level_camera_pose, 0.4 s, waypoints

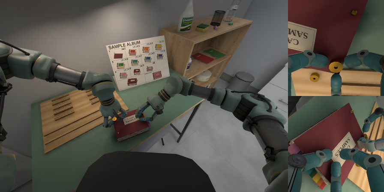R -21 496 324, -71 64 -29, -63 -39 68, 16, tips 0 -15 146, 14 8 147, -14 8 147. L -152 511 313, 0 100 0, -37 0 -93, 30, tips 0 23 132, 20 -11 132, -20 -11 132. Base. Camera 560, 0 73 69, 100 0 0
R495624331429564471437461568016t500500500i500500500m500500500 L462628328500600500463500407030t500500500i500500500m500500500 B500500500

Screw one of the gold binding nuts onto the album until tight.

R495625331429564471437462568023t500490504m497500501 L462628328500600500551500414030t500500499i499500500
